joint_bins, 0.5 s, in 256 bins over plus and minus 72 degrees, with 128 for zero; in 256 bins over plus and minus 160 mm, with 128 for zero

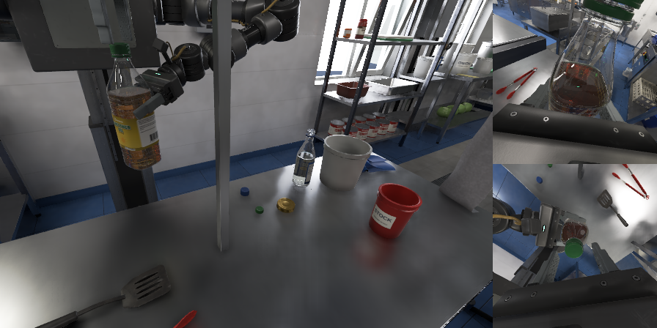R joints 131 -6 -105 88 -71 42 128, 461 38 490, -1 0 -100, 84 -54 -1, 62. L joints 90 42 -119 133 7 -27 -102, 464 32 344, 40 -84 -37, -90 -43 0, 75. Torso joints 847. Camera 1049 5 533, -74 43 -52, 48 88 5

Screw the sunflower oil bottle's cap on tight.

143 125 116 121 137 146 104 145 127 138 125 128 131 127 126 150 127
